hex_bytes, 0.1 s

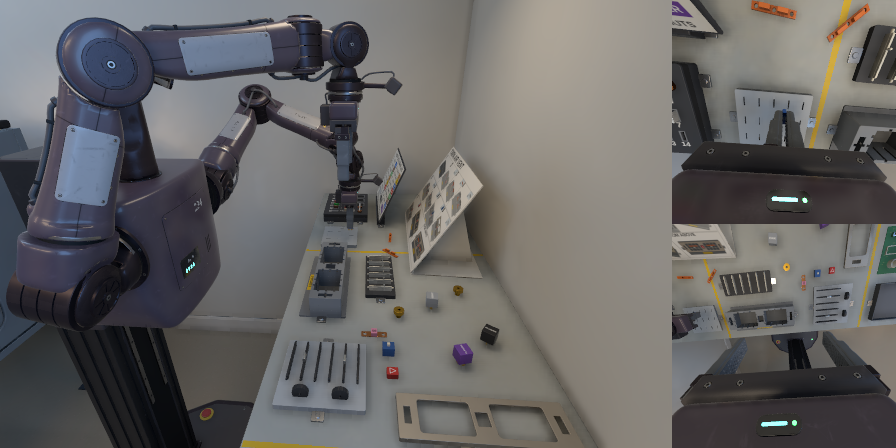R 15 181 651, 0 100 0, -9 0 -100, 110. L 37 473 994, 0 100 -1, -9 0 -100, 4. Base. Camera 536, -1 43 90, 100 2 0

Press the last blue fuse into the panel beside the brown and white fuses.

7FC8057FE8008008000007A870C7E6800800800FF0800800800
